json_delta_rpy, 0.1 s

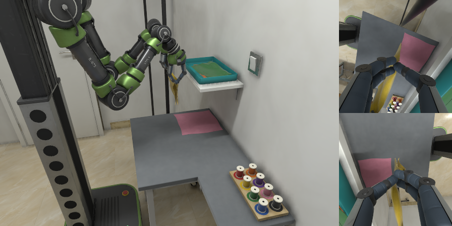R 509 -12 356, -1 0 -100, -100 1 1, 0, tips 0 -4 144, 12 6 145, -12 8 147. L 509 188 357, -1 0 -100, 97 25 -1, 0, tips 0 5 143, 12 -7 145, -12 -7 146. Base. Camera 263 -1042 777, 17 85 -50, 98 -21 -3

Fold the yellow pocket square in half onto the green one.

{"right": {"position": {"x": -0.1, "y": 0.2, "z": 9.4}}, "left": {"position": {"x": 0.3, "y": -0.1, "z": 9.2}}}
